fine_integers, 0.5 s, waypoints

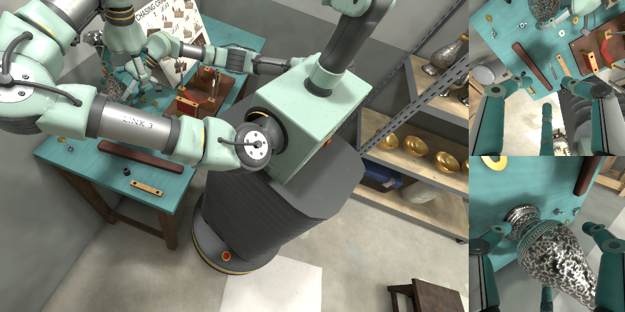R 582 233 879, 7 77 -63, 7 63 77, 124, tips 0 -70 147, 60 35 147, -61 35 147. L 405 249 1089, 0 0 -100, 43 -90 0, 55, tips 0 35 147, 30 -17 147, -31 -18 147. Base. Camera -83 478 1522, 27 -50 -83, -71 -68 18
58211,23305,87919,1423,28008,13279,12370,0,-6989,14675,6050,3497,14683,-6059,3461,14689,40461,24934,108865,30614,6842,-3,5473,0,3550,14663,3048,-1744,14670,-3084,-1753,14680,0,0,0

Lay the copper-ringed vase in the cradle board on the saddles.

58261,23210,88053,1407,27989,13315,12386,0,-6965,14679,6055,3512,14684,-6134,3529,14665,40439,24848,108919,30620,6842,-18,5449,0,3534,14660,3077,-1753,14674,-3097,-1751,14674,19,-4,-9
